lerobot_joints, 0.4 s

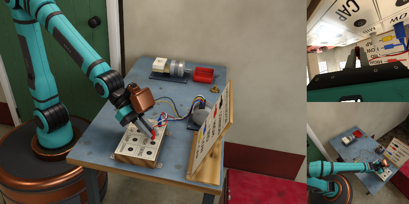R joints 22 -8 128 2 1 -2, 668 -240 79, 79 -31 -52, 37 93 0, 13. Camera 870 -898 650, -24 80 -54, 95 30 2
{"j1.pos": 21.6, "j2.pos": -7.8, "j3.pos": 128.1, "j4.pos": 2.1, "j5.pos": 1.2, "j6.pos": -2.1, "grip.pos": 12}

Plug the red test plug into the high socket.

{"j1.pos": 21.4, "j2.pos": -7.2, "j3.pos": 129.0, "j4.pos": 2.1, "j5.pos": -0.7, "j6.pos": -2.0, "grip.pos": 0}
